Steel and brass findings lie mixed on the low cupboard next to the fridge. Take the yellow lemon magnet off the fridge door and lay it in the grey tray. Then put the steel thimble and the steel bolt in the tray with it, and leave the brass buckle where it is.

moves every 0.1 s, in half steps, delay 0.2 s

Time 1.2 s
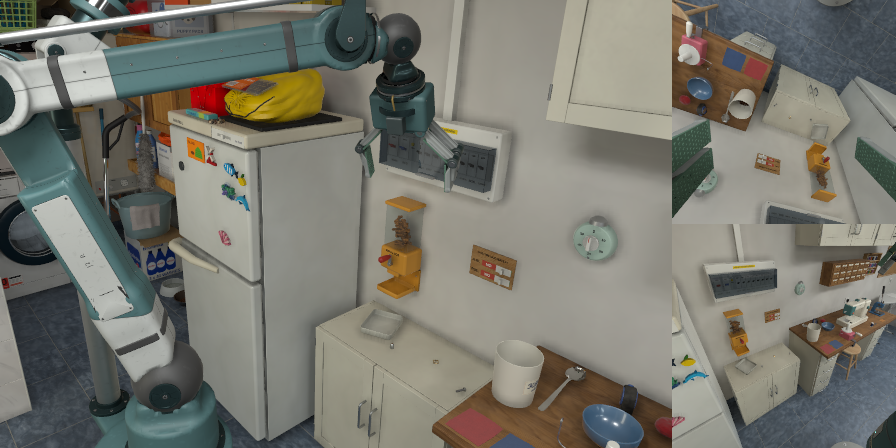C521 R544576513518592534409503541164e374527450

hold
hold
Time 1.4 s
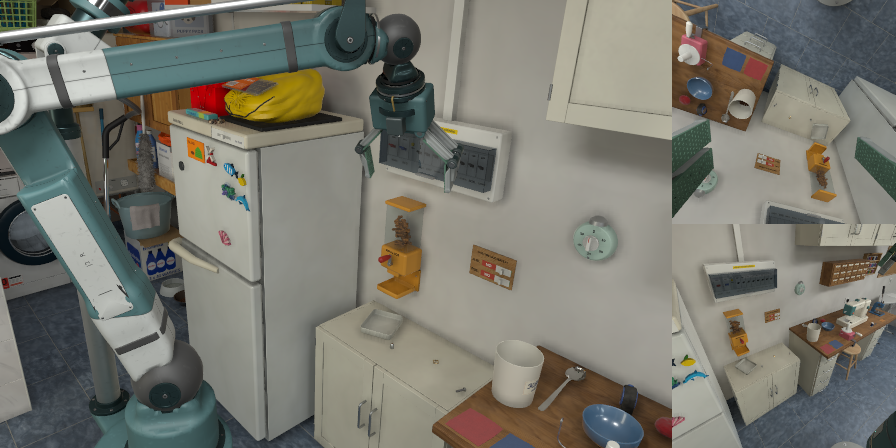C521 R544576513518592534409503541164e374528450

R500510510497496495500
R501524523494490490492
R500536537491484486500
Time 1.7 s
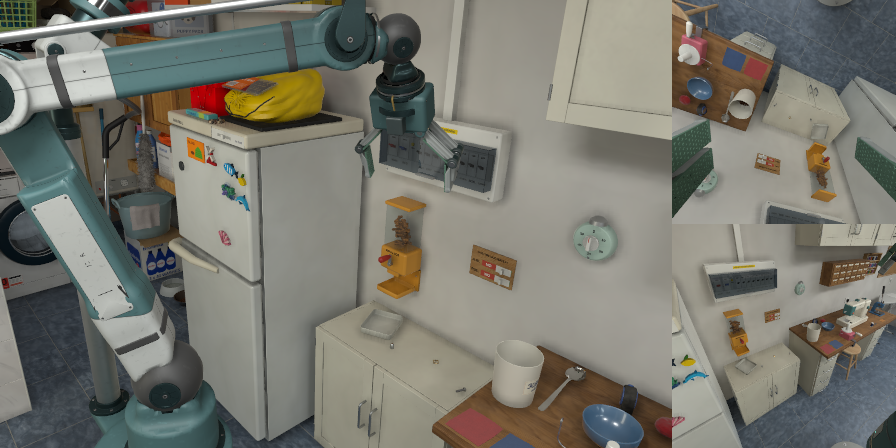C521 R544576514519592534409504541164e374528450

R502544544488480483486
R501550549486476480500
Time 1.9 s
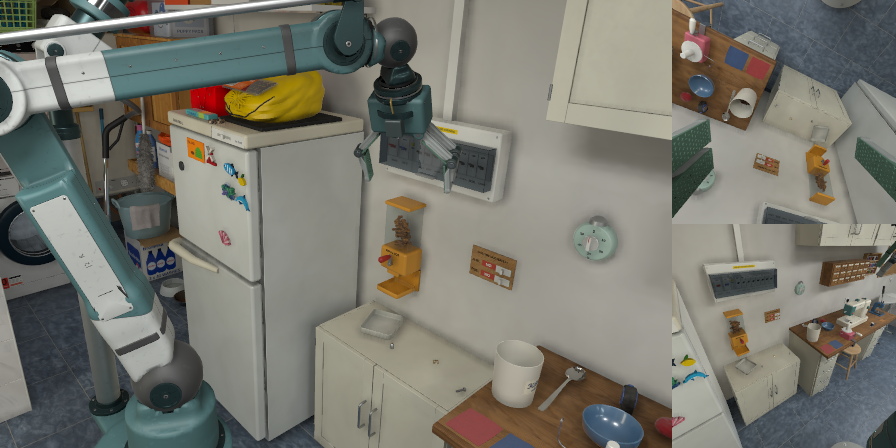C521 R544580517521592532407509536164e374528447

R503554552486474478480
R502554554487474477500
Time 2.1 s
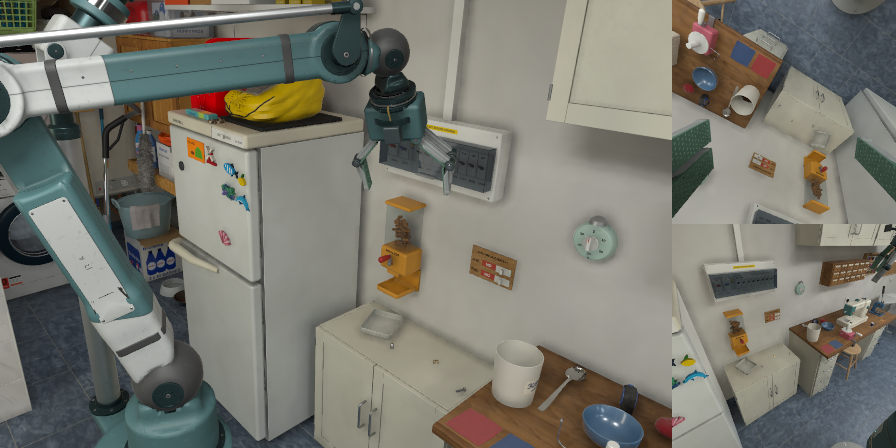C521 R545587523526592527405520525152e375528443

R502554554487476477494
R502556554486476478500
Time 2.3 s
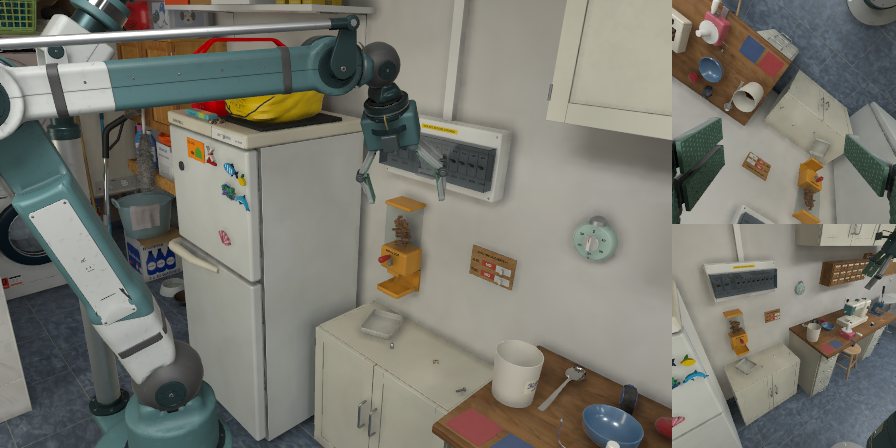C521 R545591528530592525405527516144e376529438

R502556554488474479494
R502556554488474479500
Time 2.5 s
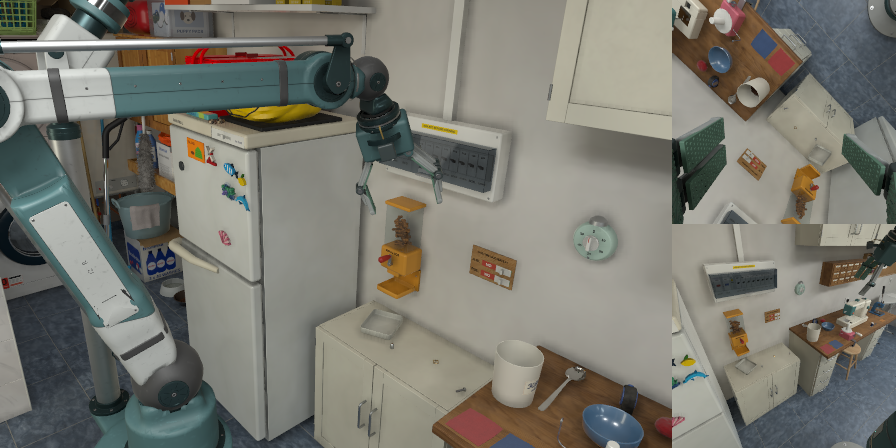C521 R545599535538590522408538503138e378529435

R500556553486474478494
R498554553486474478500
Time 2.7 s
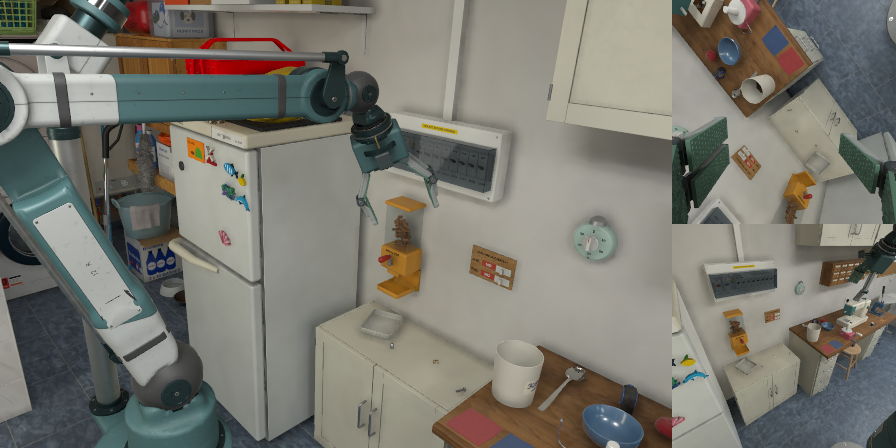C521 R545606541543588521411545492132e381528432

R494556552486474478494
R491556549486474478500
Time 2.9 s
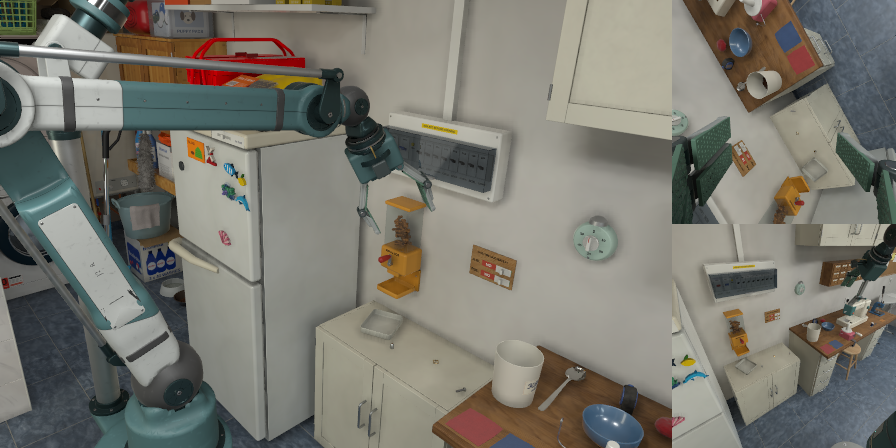C521 R545610546547586520415551483125e385528430

R487556548486474480494
R485554546488474481500
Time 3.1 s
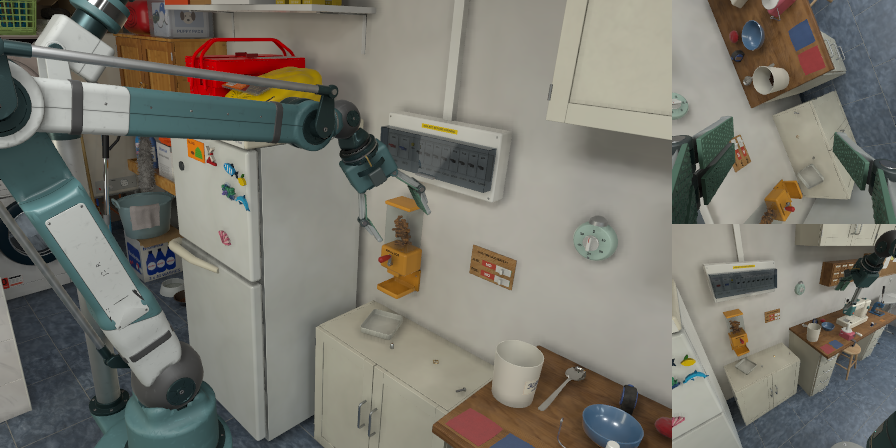C521 R545616552553583520422556472119e388527428

R483556547486472480494
R479556547484474480500
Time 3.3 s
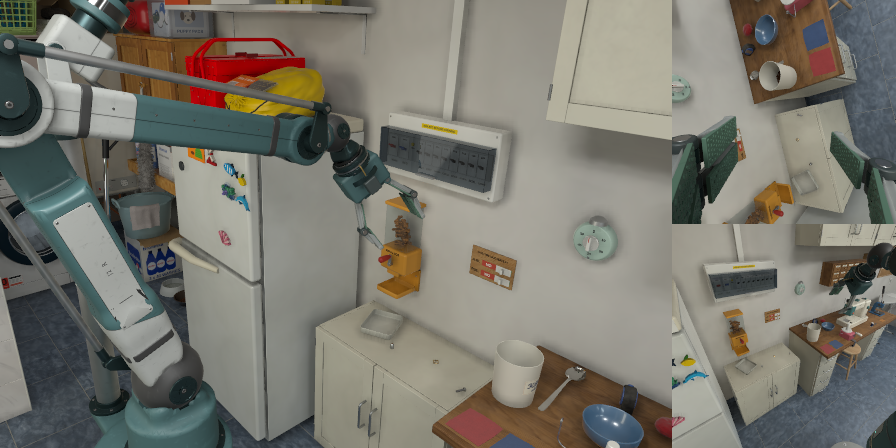C521 R543623557558579521430561462113e392526428

R477558546482476481493
R473558545482478481500
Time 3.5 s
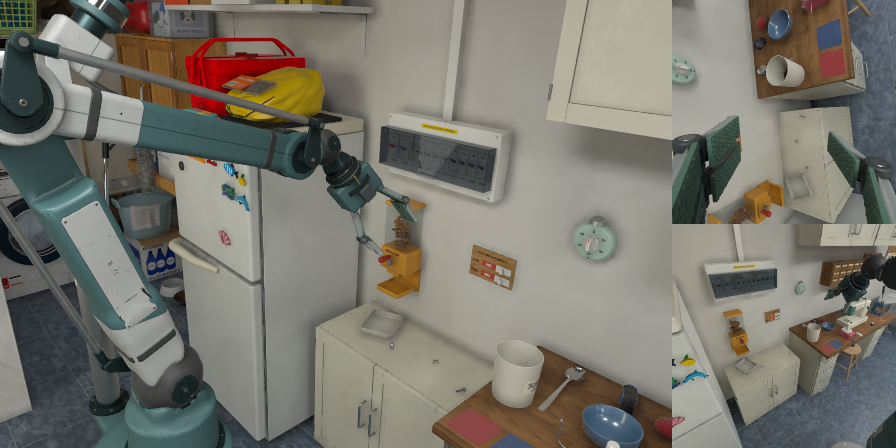C521 R541630564564574522443564449107e396525428

R469560544480480481494
R466560541480480481500
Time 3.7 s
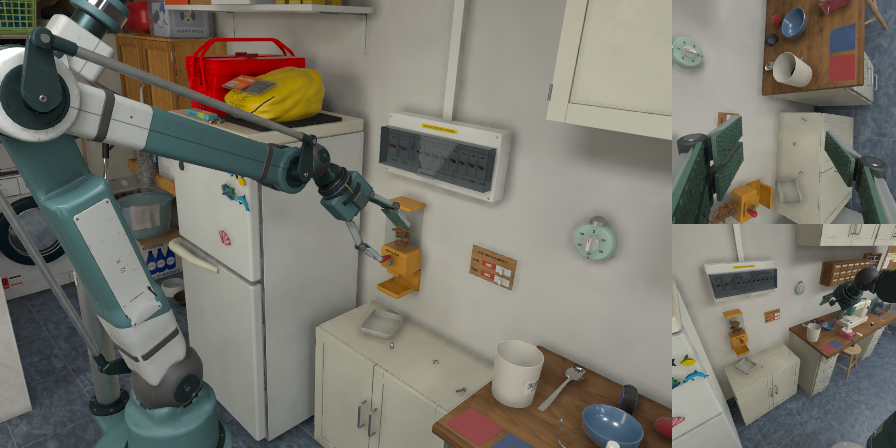C521 R538637569568570522453564439100e402524431

R464560543479478483493
R460558540477480483500
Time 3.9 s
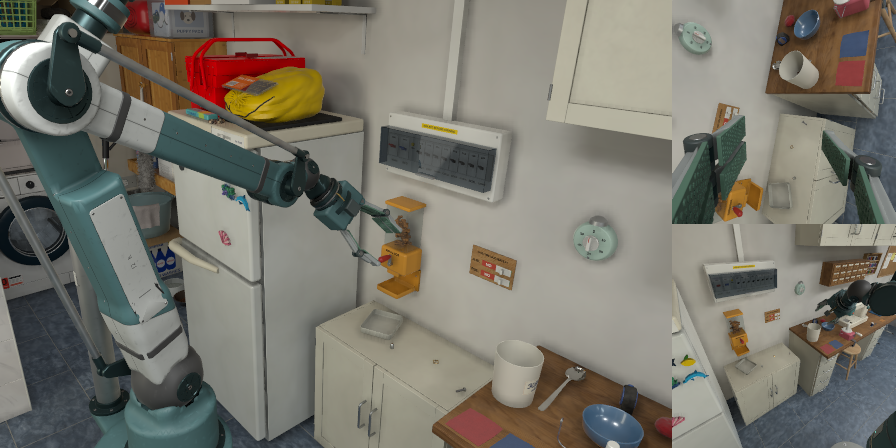C521 R535642572572567521461563433093e408522435

R458558540477480483494
R456558539479480485500
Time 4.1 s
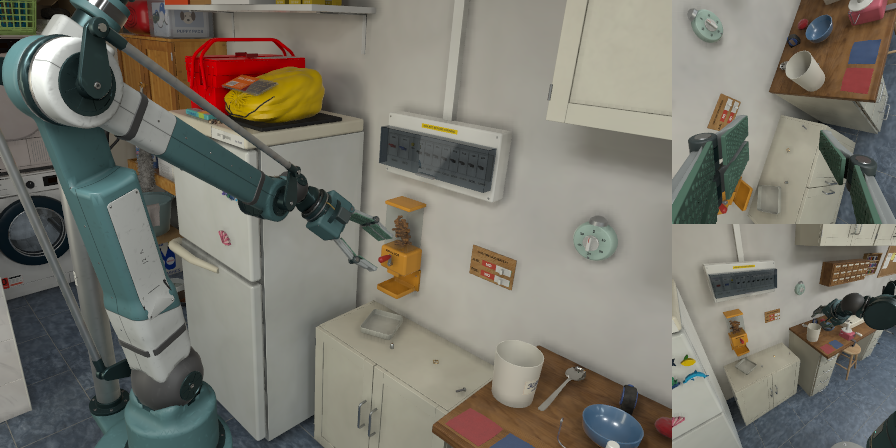C521 R530650578577561521474559424086e414520442

R453558536479480485493
R452554538477480484500
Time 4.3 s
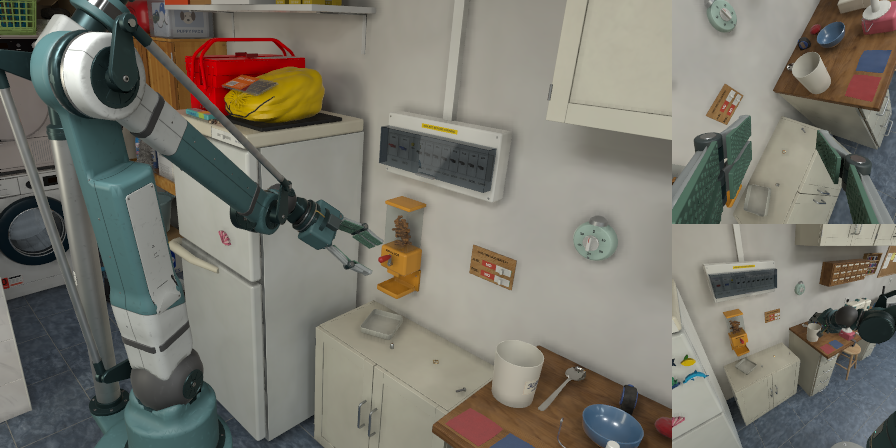C521 R525657582580556522485554417080e419519450

R450548540477480484494
R449542542477480484500
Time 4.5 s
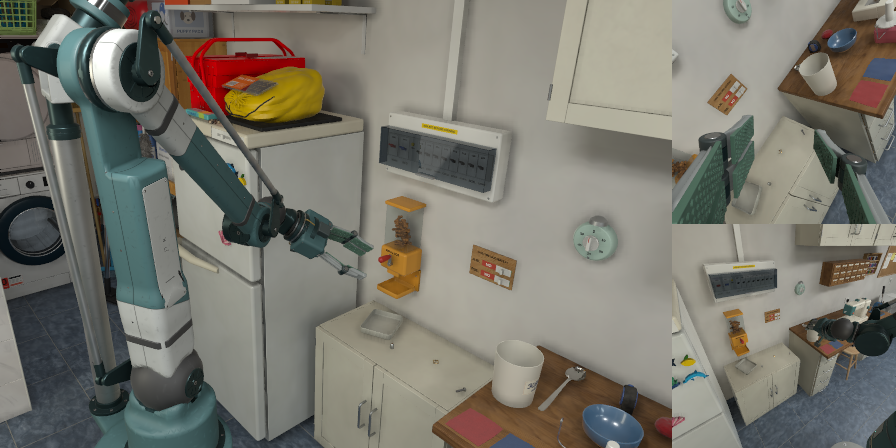C521 R521661585582552524494550414073e424519461

R451538544477480483491
R451532546477480483500
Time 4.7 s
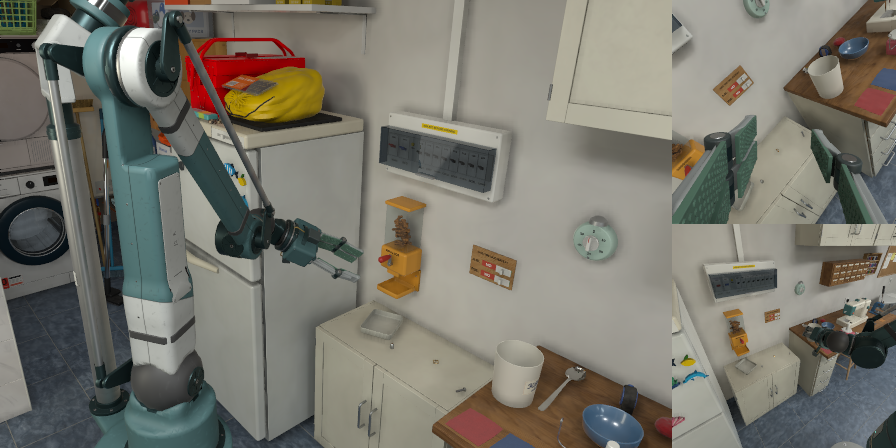C521 R515666589584547526504542409067e426519472

R449528546477482484500
R444522549475484482500
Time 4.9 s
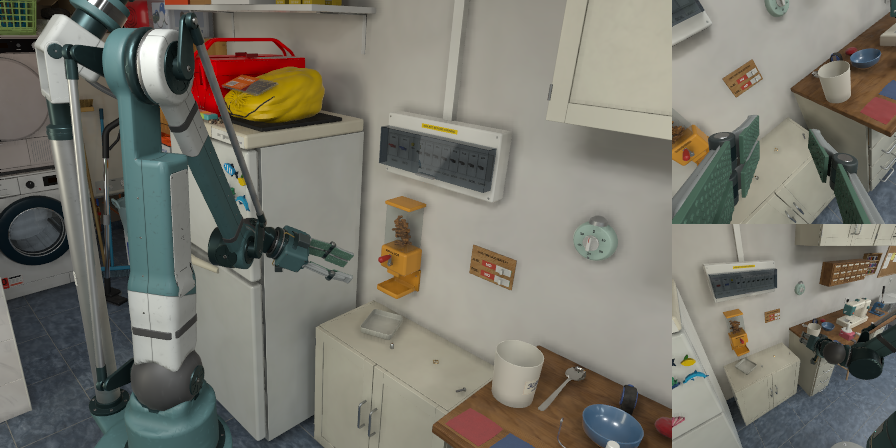C521 R508671596586541529517531407057e427520483

R440518558476486480500
R435512561476488480500
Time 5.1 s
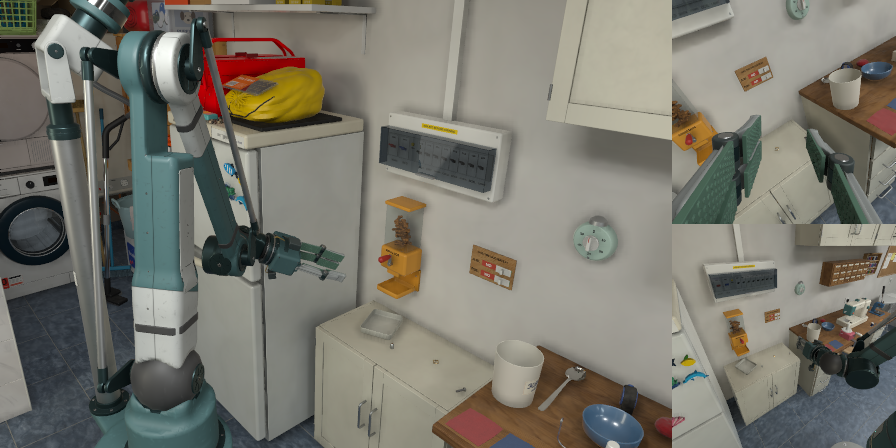C521 R503673599587538531523524406057e427522494

R434504563474490478500
R432496566474490478500
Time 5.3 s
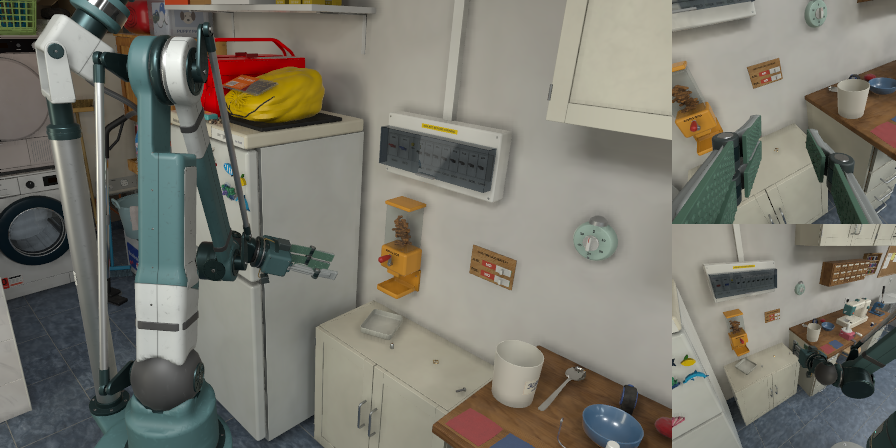C521 R496675605589532532530513405057e425525505

R431488568474490478500
R429478568477488476500
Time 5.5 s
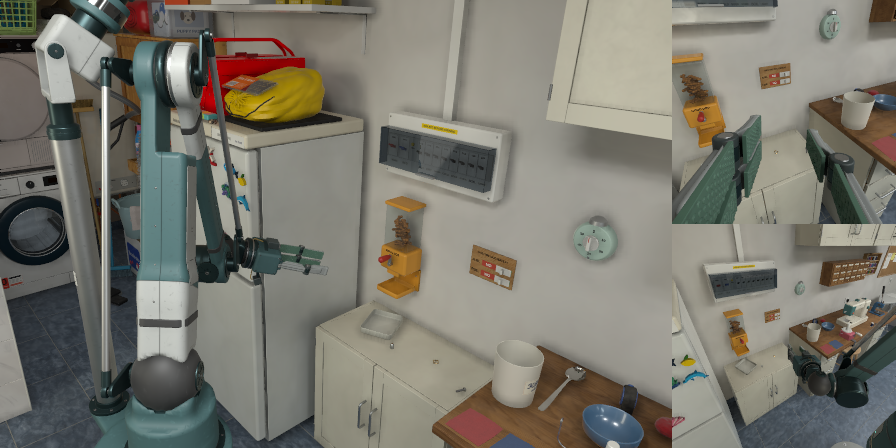C521 R488675612590527533534500406057e421528513

R428472572477488476500
R428470574475488474500
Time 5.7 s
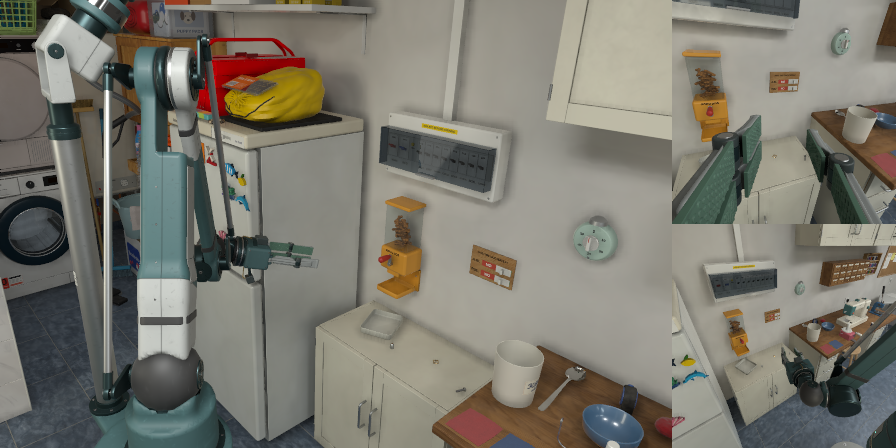C521 R478672622591520535538485409057e418530519

R428470574475488474500
R428468574477488474500
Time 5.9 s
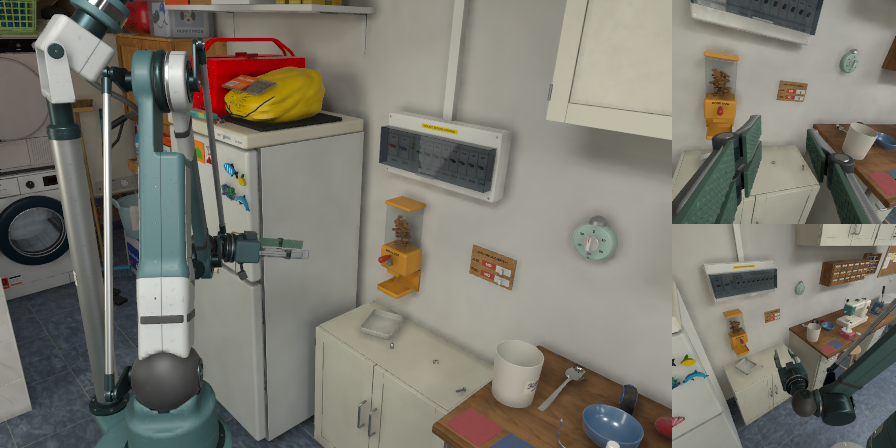C521 R472670627592517536540476411057e414532523

R428466572477488474500
R428468572478488472500
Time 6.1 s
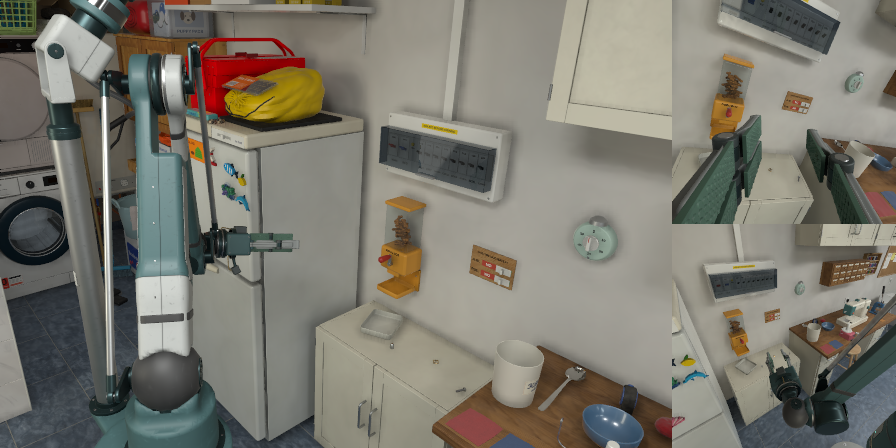C521 R464666635591511539540464416057e410534526

R428466574478486472500
R428468574477486474500
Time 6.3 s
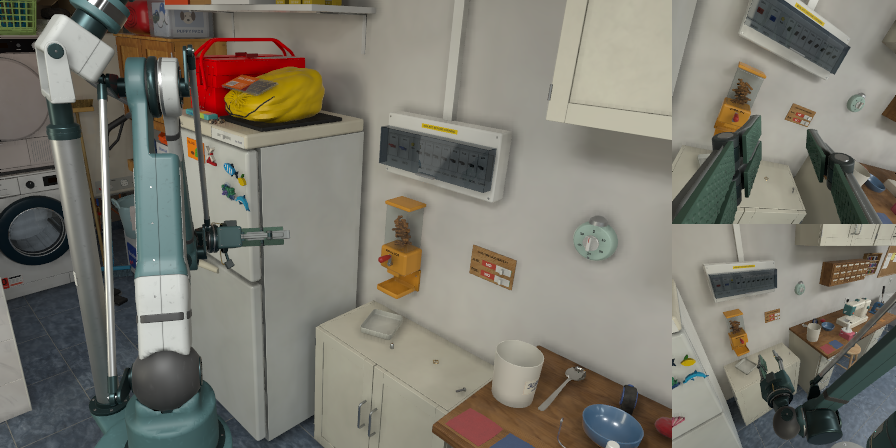C521 R453662645591505542539450423057e407536529

R428468572477486474500
R428468574476486472500
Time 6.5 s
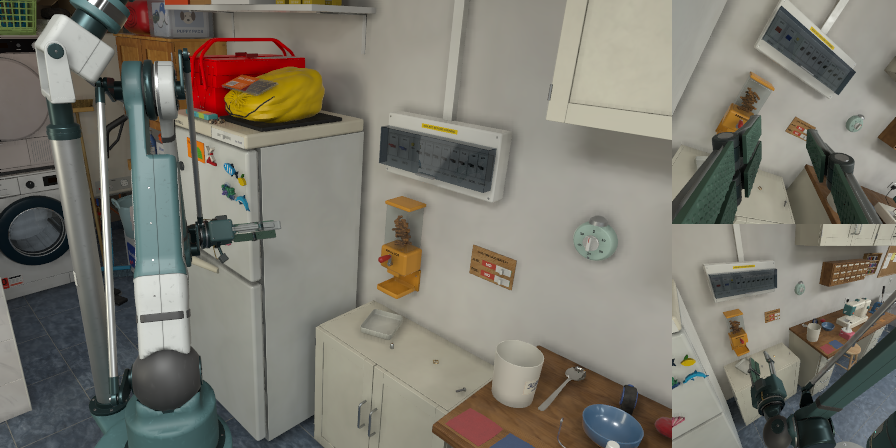C521 R447659651589501545537442428057e403537531

R428466574476486472500
R428466574478486472500
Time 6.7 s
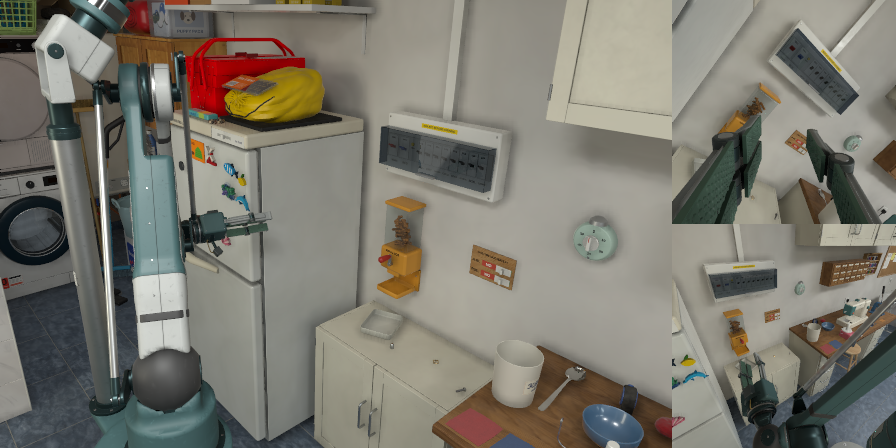C521 R437655661587496550533429437057e400539534

R428466574478486472500
R428468574478486472500
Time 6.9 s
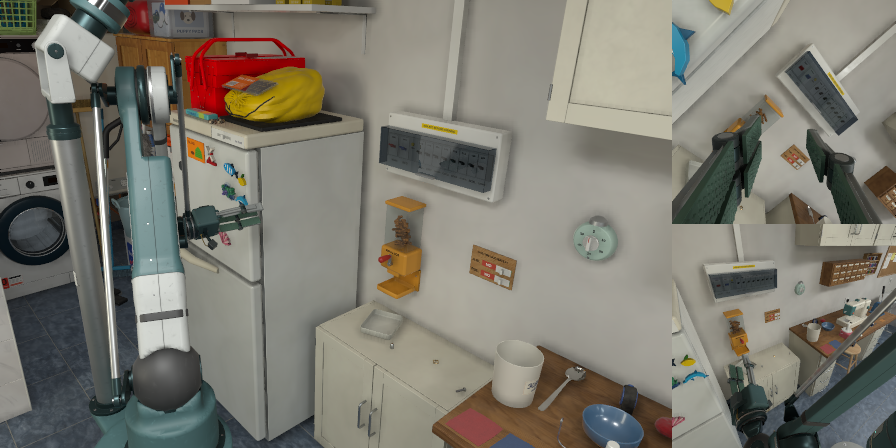C521 R431652666585494553529423444057e398541535

R430468572477486474500
R436470565479486477500
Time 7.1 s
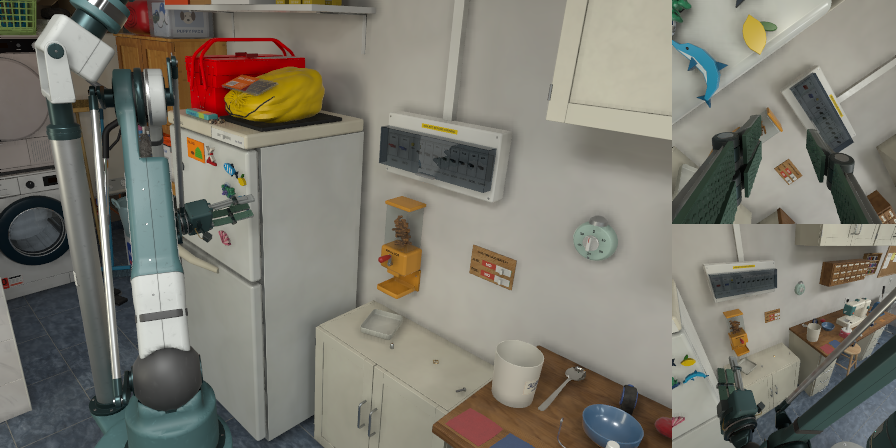C521 R422649674581490557523415452057e395542537

R444474557483488478500
R459480544486490482500
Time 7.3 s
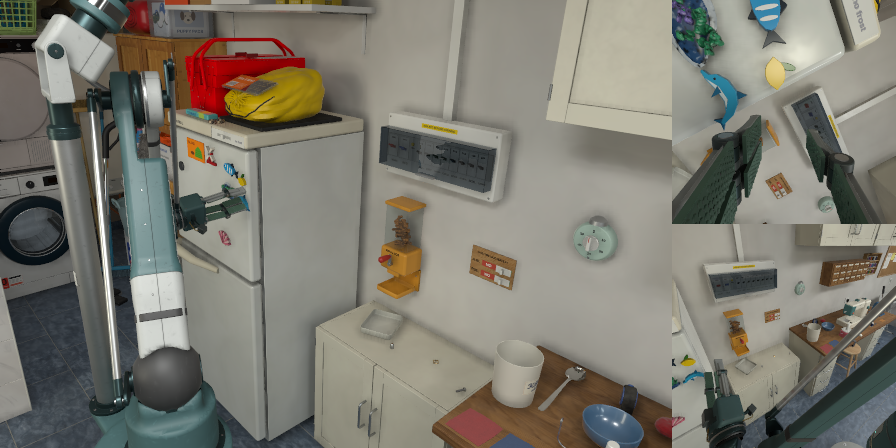C521 R414645682578488561517410461057e394543538

R472486533491492488500
R488492516
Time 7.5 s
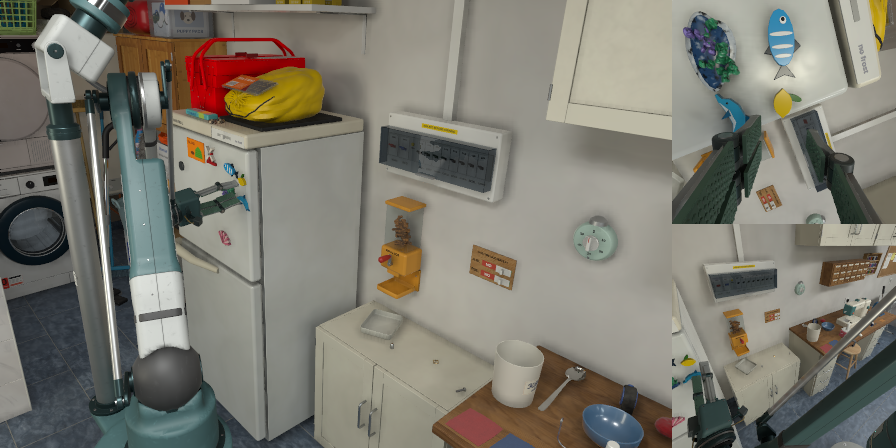C521 R408643687575487564512406467057e392544539

hold
hold
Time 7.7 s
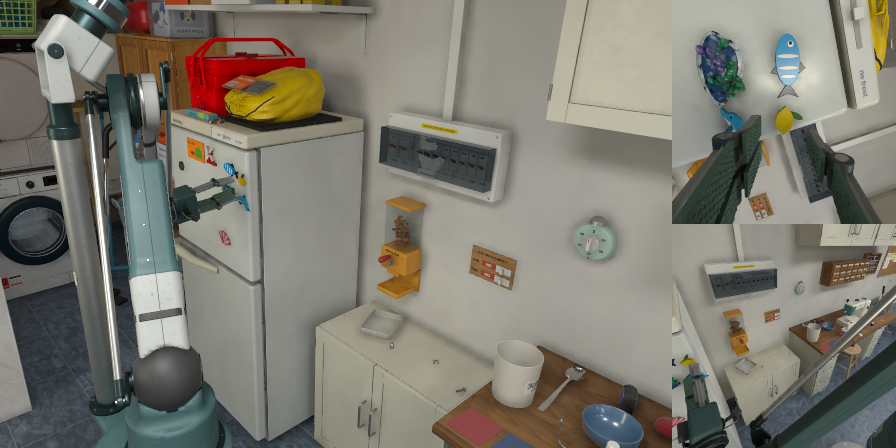C521 R406642690574486566509405470057e392544539

R502498500
hold
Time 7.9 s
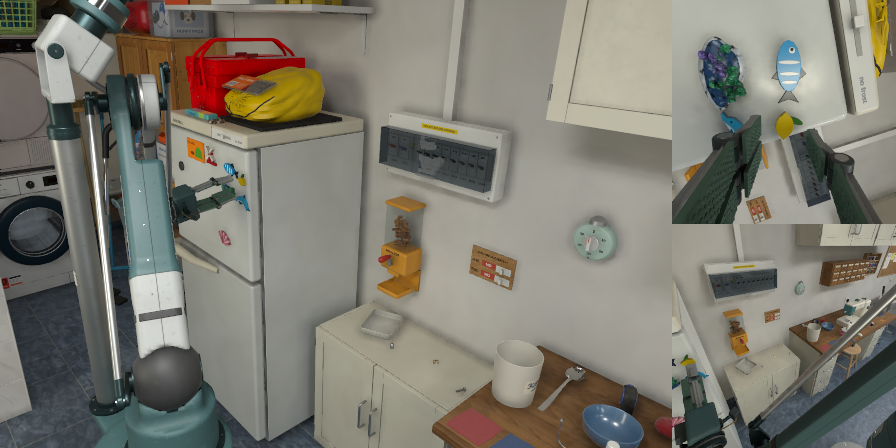C521 R406641690573486567509405470057e392544539

hold
hold
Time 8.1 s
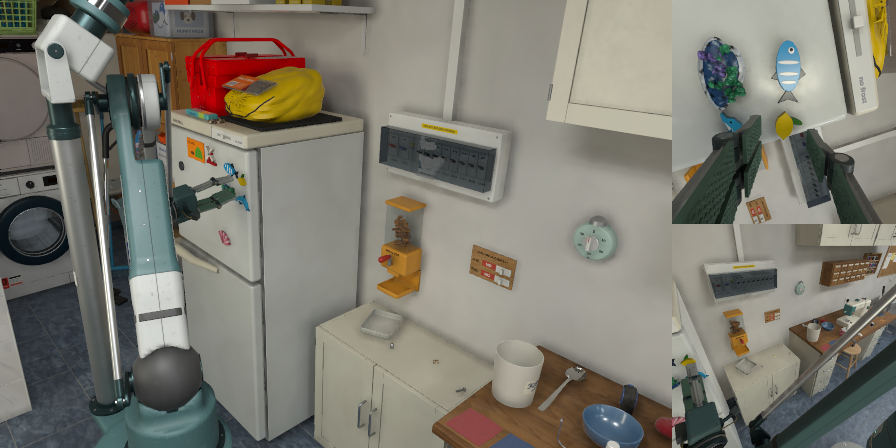C521 R406641690573486567509405470057e392544539

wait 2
R512492509495500505500
R523486517489498512500
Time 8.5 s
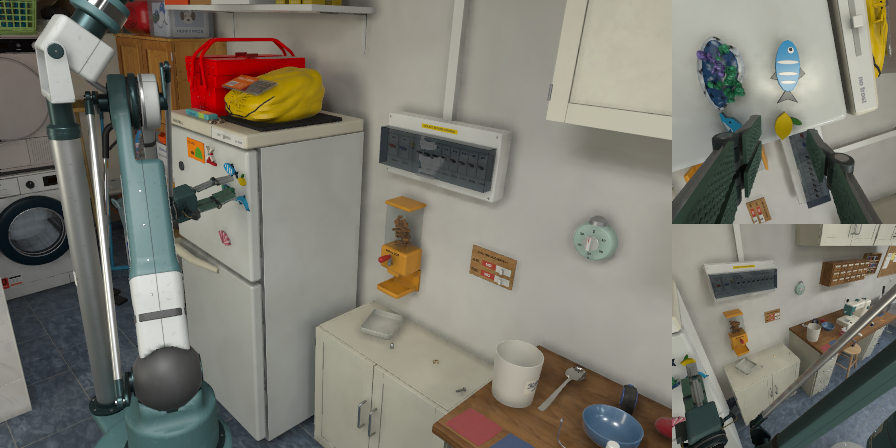C521 R406641690573486567509405470057e392544539

R530482521488498516500
R528484523489498514500
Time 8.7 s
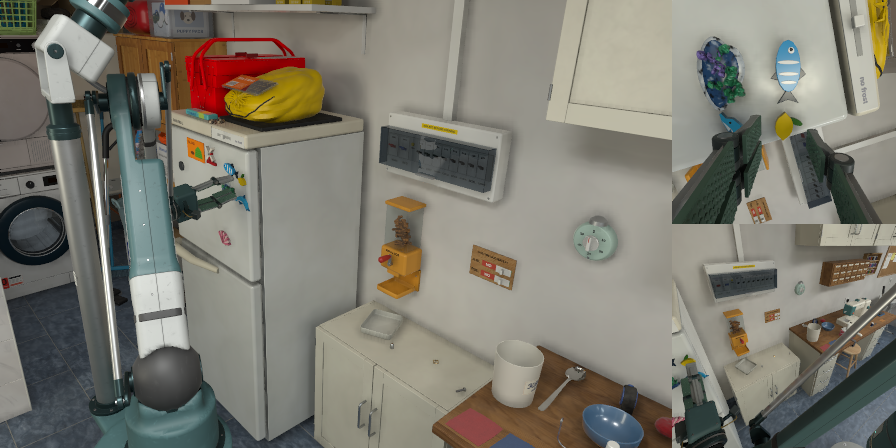C521 R408640692573489567511404473057e395542536

R528490523492500508500
R522494521
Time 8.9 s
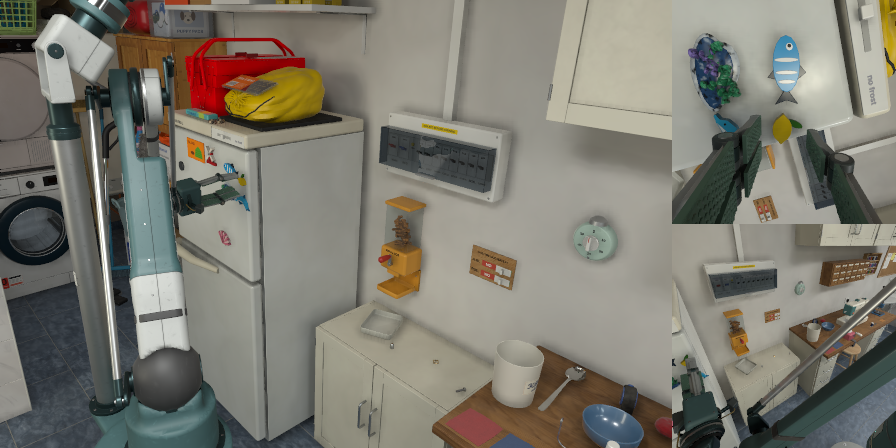C521 R412638695573499568518404478057e398539533

R516500518500498500500
R514500511
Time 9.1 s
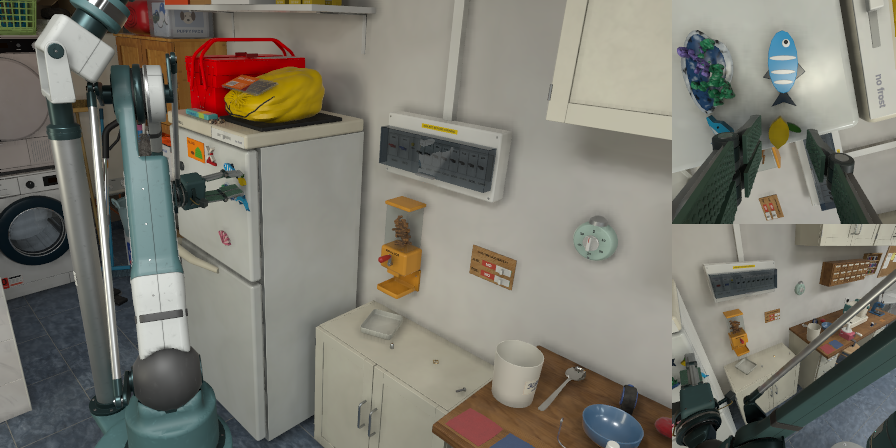C521 R414637697574501568520404479057e399539532

hold
R503502503500500500479
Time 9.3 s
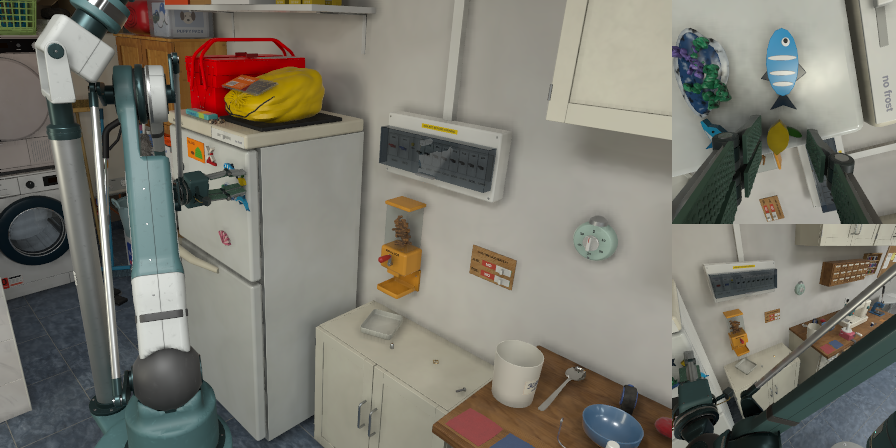C521 R416637699573500568520404479057e400539533

hold
hold
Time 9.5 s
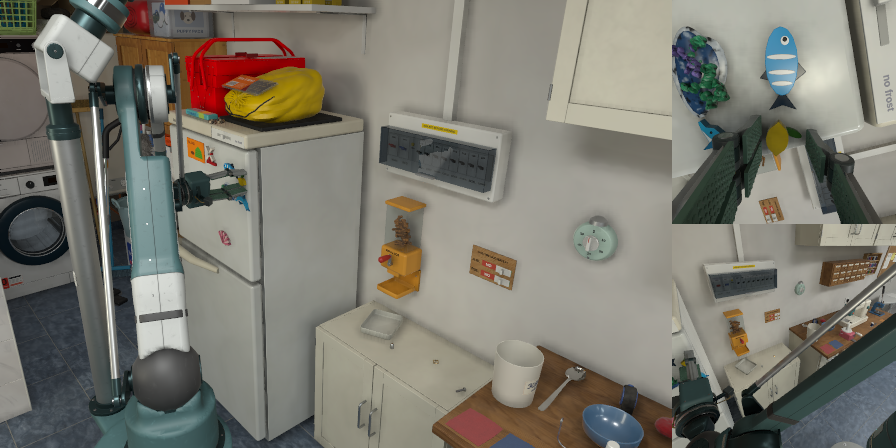C521 R416637699573500568519404479057e399539533

hold
hold
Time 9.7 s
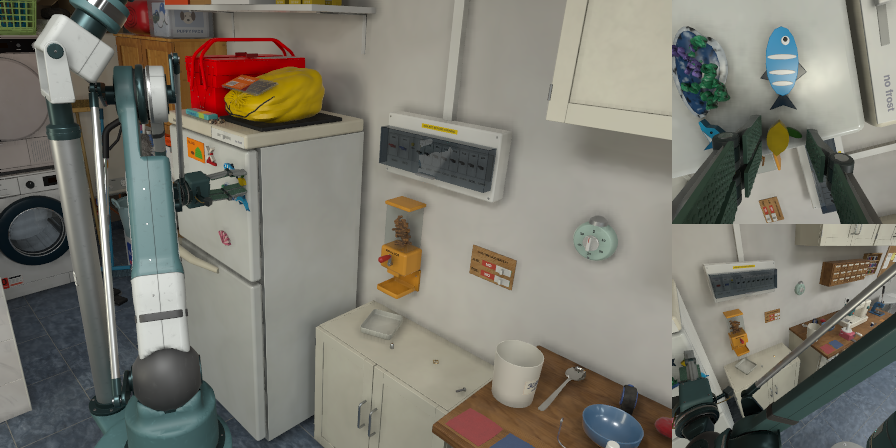C521 R416637699573500568519404479057e399539533

hold
R505504505
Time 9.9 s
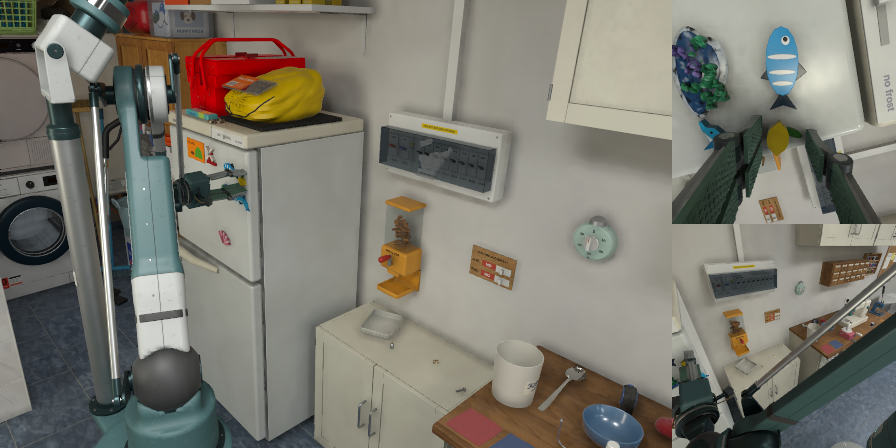C521 R416637698573500568519404479043e399539533

hold
hold
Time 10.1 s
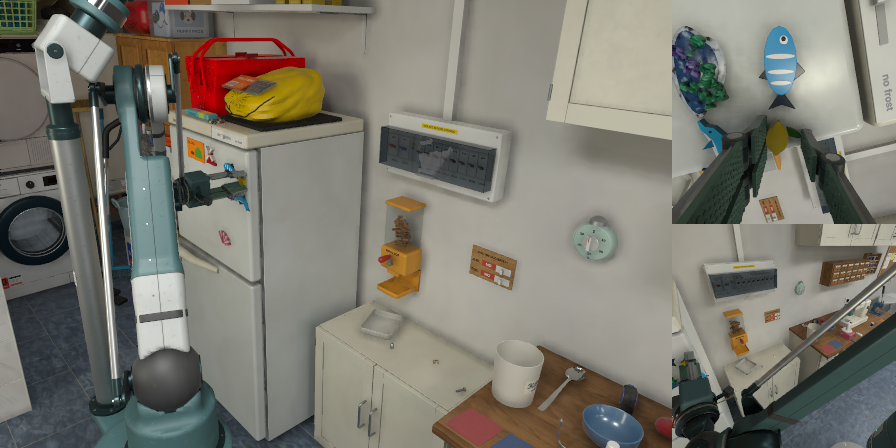C521 R416637698573500568519404479043e399539533

R503502505
hold
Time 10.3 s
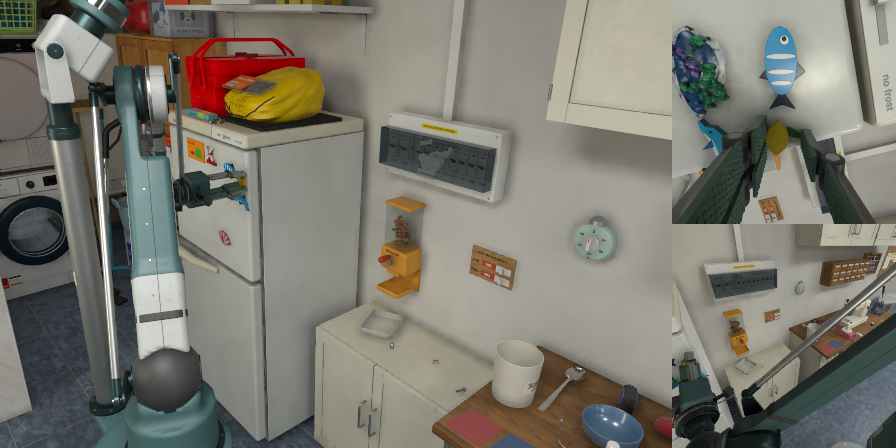C521 R416637698573500568519404479043e399539533

hold
R493502494
R483504484
R475504476505500495500
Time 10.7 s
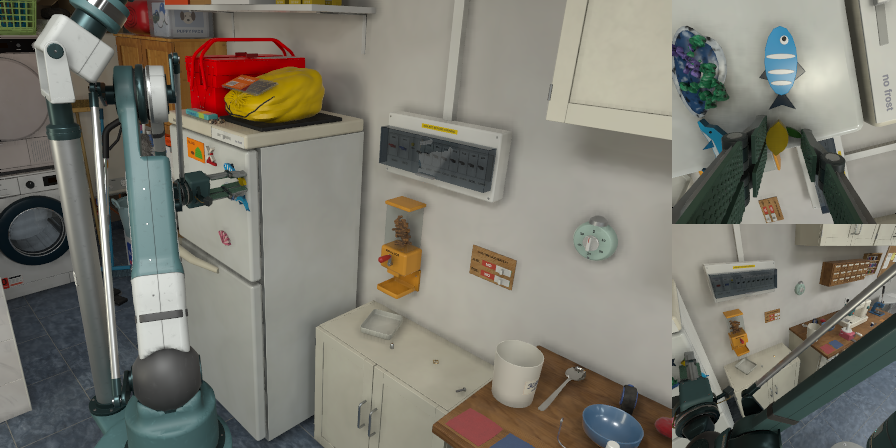C521 R415637698573500568520404479043e399539533

R474506478508500492500
R476508480510500490500
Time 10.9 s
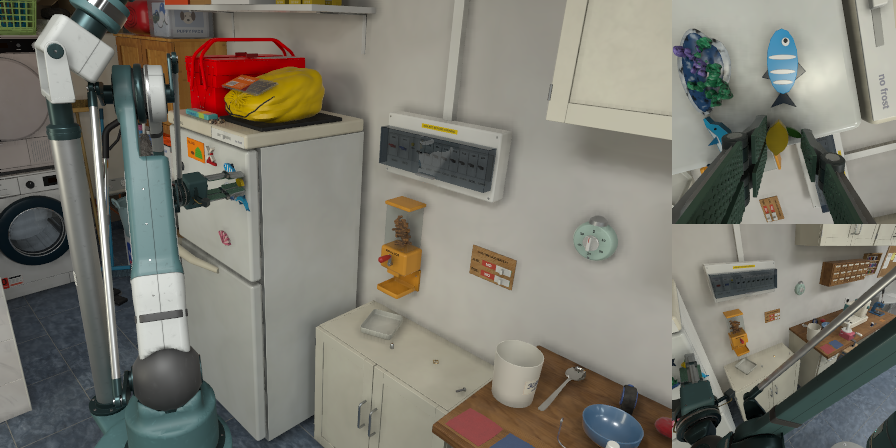C521 R412638695573497568518404477043e398539532

R480506481508502492500
R490504491503502495500
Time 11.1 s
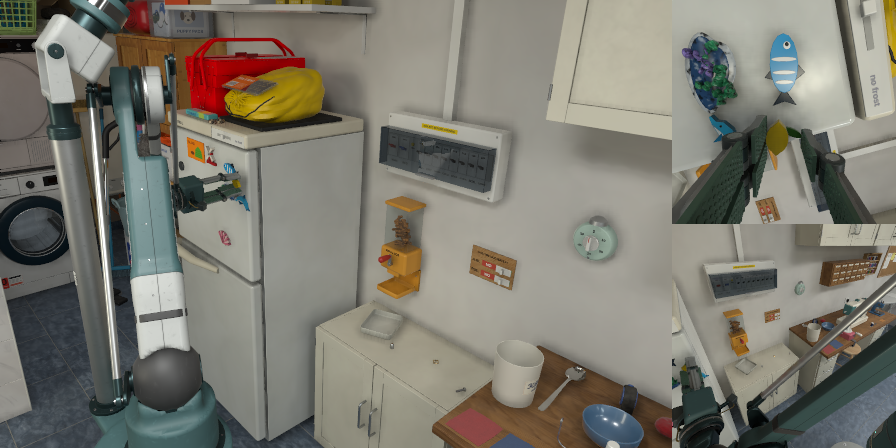C521 R410638693573493568515405474043e396540534

hold
R502500500
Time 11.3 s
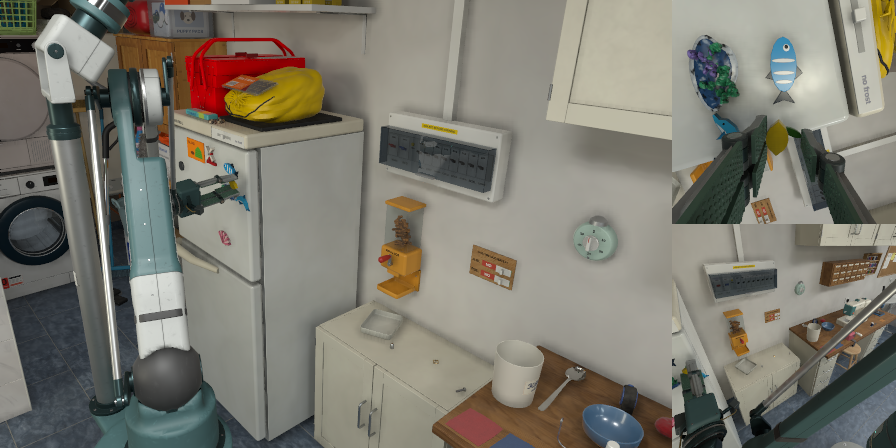C521 R408639692573490568512405473043e395541536

hold
R500504498
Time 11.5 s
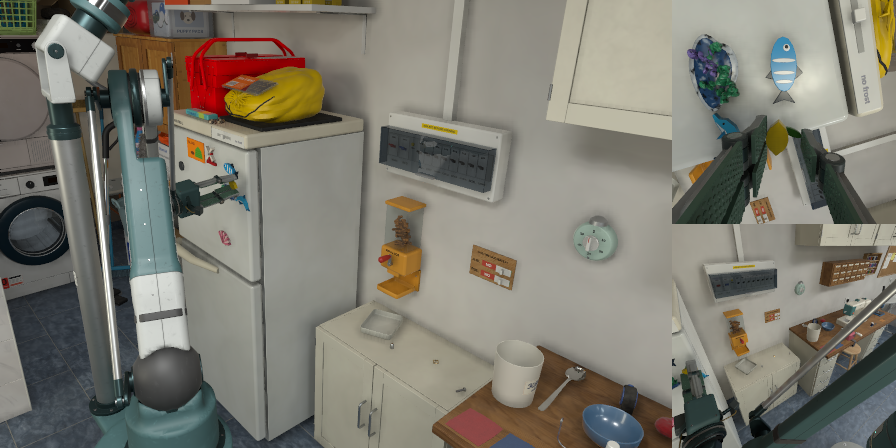C521 R408639692573490568512405473043e395541536

R505520495501502506500
R510540490501504513500
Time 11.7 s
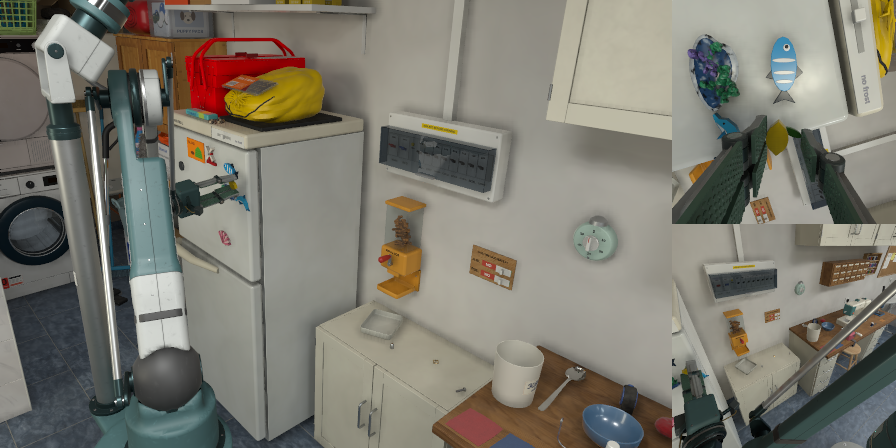C521 R408639692573490568512405473043e395542536

R516562483501506521500
R522580476500508527500
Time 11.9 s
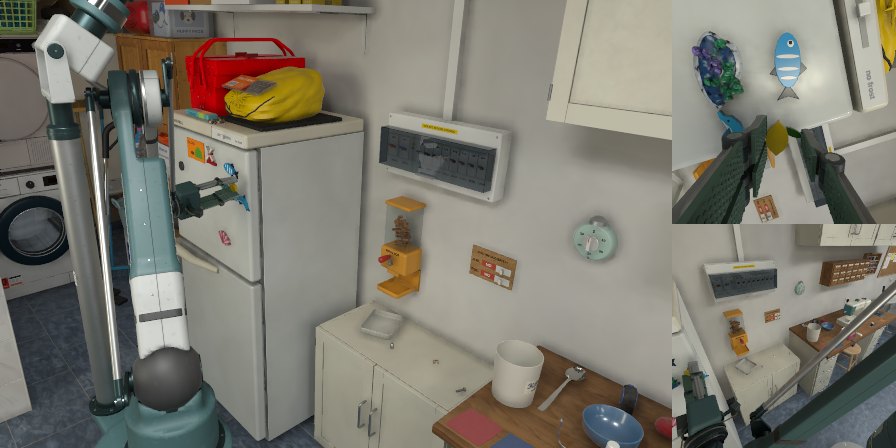C521 R410644691574493567516405472043e394542537

R525592473497510530500
R525598471496512534500
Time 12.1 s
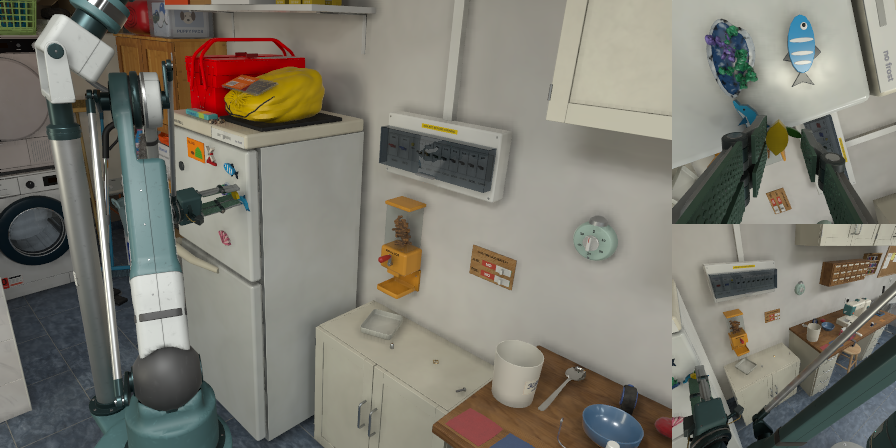C521 R413655687576500565526408470043e394544539

R527600471498512536500
R531600474498512536500
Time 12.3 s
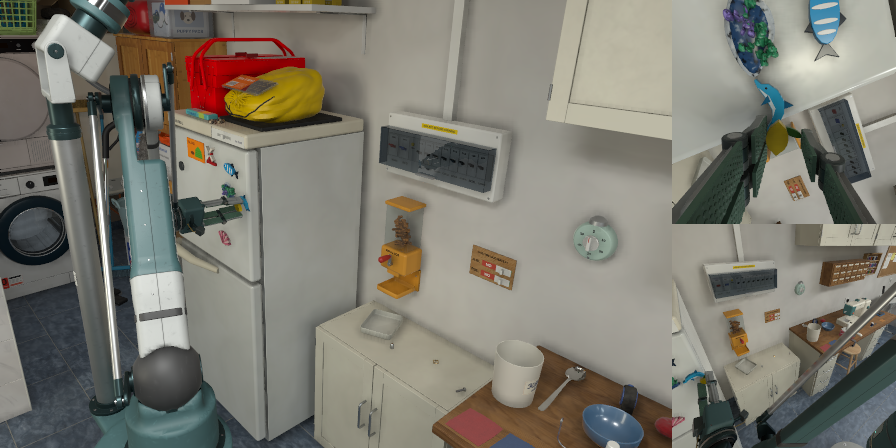C521 R415663685578507562533411469043e393546541

R534598477495512538500
R536596477495512538500
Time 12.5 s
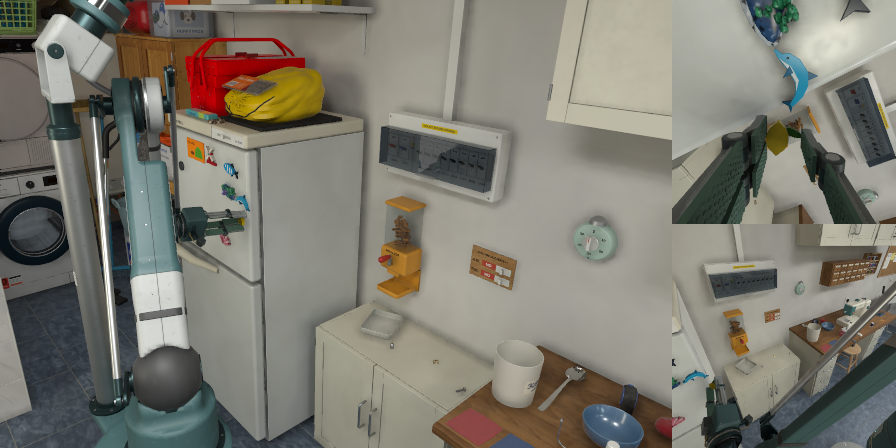C521 R418675682579516559542416466043e393547544

R541596481497512538500
R545594484498512536500
